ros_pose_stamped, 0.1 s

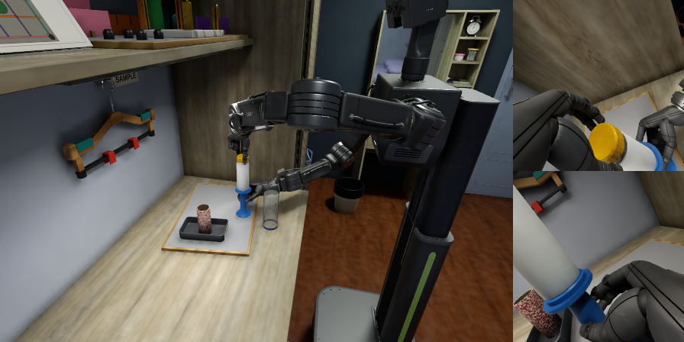R 541 95 76, 40 88 -26, 91 -42 0, 18, tips 13 21 105, 21 52 106, 6 53 105, -9 36 47, -18 35 43. L 540 101 244, 0 2 -100, -46 89 2, 49, tips 13 -8 105, 20 -70 105, 5 -70 105, -8 -34 52, -18 -33 46. Base. Camera 292 941 634, 21 -87 -45, -97 -23 1
right_pose: {position: {x: 0.5408, y: 0.0951, z: 0.0757}, orientation: {x: -0.669, y: -0.428, z: -0.512, w: 0.327}}
right_gripper: {position: 0.0180}
right_thumb: {thumb_x: 0.0126, thumb_y: 0.0215, thumb_z: 0.1046}
right_index: {index_x: 0.0212, index_y: 0.0517, index_z: 0.1056}
right_middle: {middle_x: 0.0059, middle_y: 0.0526, middle_z: 0.1052}
right_ring: {ring_x: -0.0088, ring_y: 0.0359, ring_z: 0.0469}
right_little: {little_x: -0.0184, little_y: 0.0349, little_z: 0.0425}
left_pose: {position: {x: 0.5403, y: 0.1011, z: 0.2440}, orientation: {x: -0.235, y: 0.972, z: 0.008, w: 0.002}}
left_gripper: {position: 0.0488}
left_thumb: {thumb_x: 0.0128, thumb_y: -0.0085, thumb_z: 0.1047}
left_index: {index_x: 0.0204, index_y: -0.0699, index_z: 0.1053}
left_middle: {middle_x: 0.0052, middle_y: -0.0698, middle_z: 0.1053}
left_ring: {ring_x: -0.0081, ring_y: -0.0337, ring_z: 0.0517}
left_little: {little_x: -0.0182, little_y: -0.0331, little_z: 0.0463}
base: {forward: 0.0000, left: 0.0000, turn_left: 0.000}

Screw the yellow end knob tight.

right_pose: {position: {x: 0.5410, y: 0.0948, z: 0.0744}, orientation: {x: -0.669, y: -0.428, z: -0.512, w: 0.326}}
right_gripper: {position: 0.0031}
right_thumb: {thumb_x: 0.0105, thumb_y: 0.0505, thumb_z: 0.0936}
right_index: {index_x: 0.0174, index_y: 0.0367, index_z: 0.0995}
right_middle: {middle_x: 0.0040, middle_y: 0.0403, middle_z: 0.1000}
right_ring: {ring_x: -0.0090, ring_y: 0.0361, ring_z: 0.0468}
right_little: {little_x: -0.0181, little_y: 0.0349, little_z: 0.0425}
left_pose: {position: {x: 0.5393, y: 0.1000, z: 0.2447}, orientation: {x: -0.450, y: 0.893, z: 0.002, w: -0.003}}
left_gripper: {position: 0.0494}
left_thumb: {thumb_x: 0.0128, thumb_y: -0.0077, thumb_z: 0.1047}
left_index: {index_x: 0.0204, index_y: -0.0702, index_z: 0.1053}
left_middle: {middle_x: 0.0052, middle_y: -0.0701, middle_z: 0.1053}
left_ring: {ring_x: -0.0082, ring_y: -0.0338, ring_z: 0.0537}
left_little: {little_x: -0.0181, little_y: -0.0330, little_z: 0.0476}
